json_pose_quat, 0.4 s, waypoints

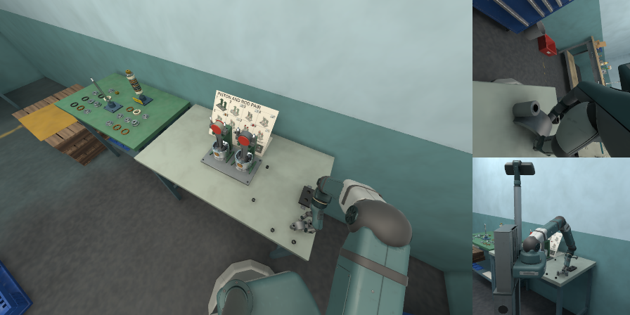R 298 347 38, -43 5 -90, -10 -99 0, 16, tips 16 24 124, 16 67 125, 6 44 67. Base. Head 79 55. Camera -46 244 841, 11 56 -82, 98 -19 0
{"arm": {"position": [0.298, 0.347, 0.038], "rotation": [0.013, -0.974, 0.051, 0.219], "gripper": 0.016, "thumb": [0.016, 0.024, 0.124], "index": [0.016, 0.067, 0.125], "middle": [0.006, 0.044, 0.067]}, "base": [0.000, 0.000, 0.000], "head": [1.381, 0.961]}

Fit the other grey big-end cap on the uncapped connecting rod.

{"arm": {"position": [0.303, 0.356, 0.093], "rotation": [0.038, -0.972, 0.014, 0.232], "gripper": 0.001, "thumb": [0.018, 0.045, 0.118], "index": [0.018, 0.048, 0.120], "middle": [0.006, 0.044, 0.063]}}
